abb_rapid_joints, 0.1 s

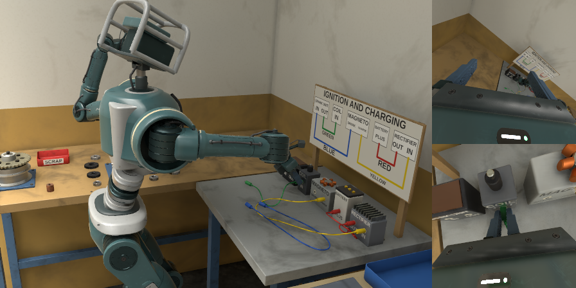R joints 86 12 -104 78 -128 64 80, 610 -17 54, 59 0 -81, 0 -100 0, 12. L joints 124 130 -38 132 123 -87 -143, 172 415 463, 96 -5 -29, 7 -91 41, 110. Torso joints 406. Base. Camera -214 -1315 732, 33 88 -34, 94 -34 3
T_ROB_R: MoveAbsJ [85.6,12.0,-104.0,77.9,-128.0,64.1,80.1], vmax, fine, tool0;
T_ROB_R: g_MoveTo 12.3;
T_ROB_L: MoveAbsJ [123.7,129.6,-38.2,131.8,123.3,-86.9,-142.8], vmax, fine, tool0;
T_ROB_L: g_MoveTo 110.0;
Set_torso [406.5];
Set_base [0.0,0.0,0.0];

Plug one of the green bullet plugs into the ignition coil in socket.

T_ROB_R: MoveAbsJ [85.5,11.8,-104.0,77.4,-128.7,63.5,80.1], vmax, fine, tool0;
T_ROB_R: g_MoveTo 0.4;
T_ROB_L: MoveAbsJ [123.7,129.5,-38.4,131.8,123.2,-86.8,-142.8], vmax, fine, tool0;
Set_base [-0.2,0.0,0.0];
